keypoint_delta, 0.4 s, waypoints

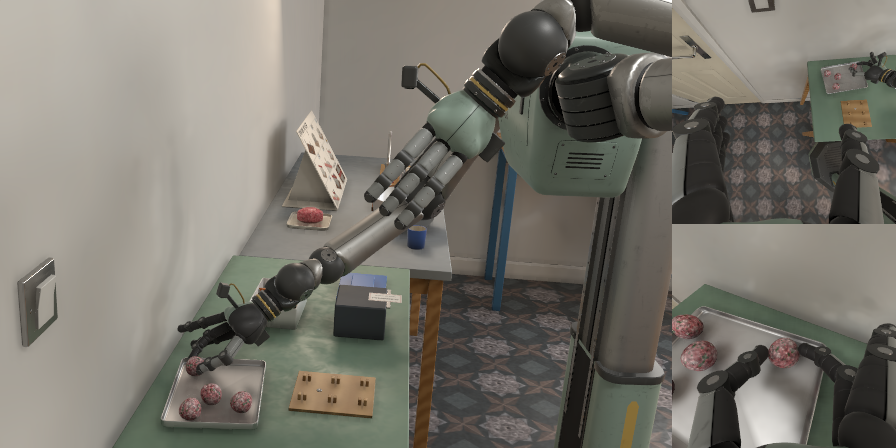R -223 720 1350, -74 57 -36, -43 0 90, 34, tips 0 -27 145, 23 99 132, 0 24 146, -23 99 132. L 89 259 933, -60 80 3, 19 11 98, 126, tips 0 76 145, 23 -74 147, 0 -74 147, -23 -74 147. Base. Camera 754, 2 31 95, 100 -5 0

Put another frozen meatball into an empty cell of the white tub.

R500498500493500515507500485t500507499i500494504m500490498r500494504 L500500501500499499500499499 B500500500
